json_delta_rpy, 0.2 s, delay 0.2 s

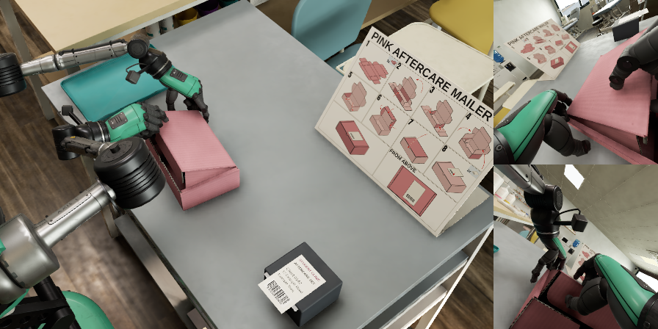R 522 75 937, 66 -9 -74, 74 -10 67, 21, tips 15 22 125, 15 72 125, 6 43 74, -10 41 66, -22 39 59. L 629 108 872, -5 -20 -98, -66 74 -12, 47, tips 15 -4 124, 15 -90 125, 6 -43 75, -10 -41 65, -21 -39 59. Base. Camera 159 -769 1895, 38 50 -78, 80 -60 0

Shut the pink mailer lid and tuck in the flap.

{"right": {"position": {"x": -0.4, "y": -0.1, "z": -1.8}, "rotation": {"roll": 0.1, "pitch": 0.8, "yaw": 0.0}, "grip": 0.09, "thumb": {"thumb_x": 0.3, "thumb_y": 0.3, "thumb_z": -1.0}}, "left": {"index": {"index_x": -0.2, "index_y": 0.7, "index_z": 0.9}}}
